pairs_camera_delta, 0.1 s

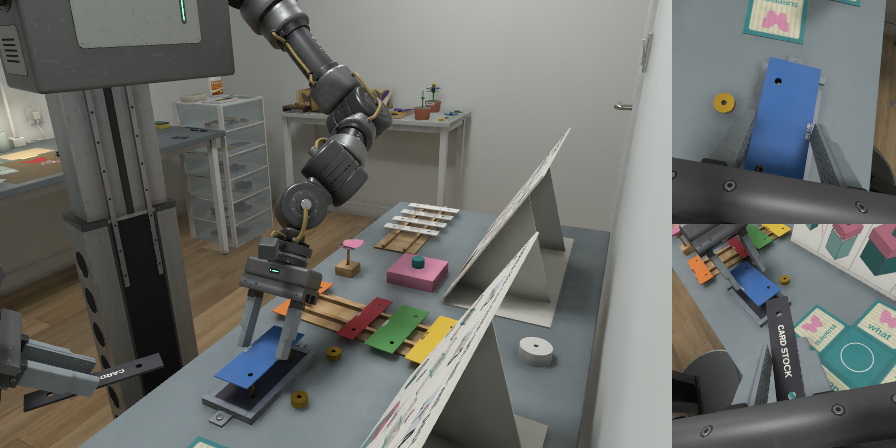R -276 164 544, 70 41 58, 50 31 -81, 27. L -105 175 729, -25 96 -15, -87 -15 46, 57. Base. Camera 487, -3 -93 -37

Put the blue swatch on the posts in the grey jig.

R: position x=+0 y=+0 z=+0 grip=-5 | L: position x=-1 y=+2 z=+2 grip=-6 | base forward=+0 left=+0 turn_left=+0.0
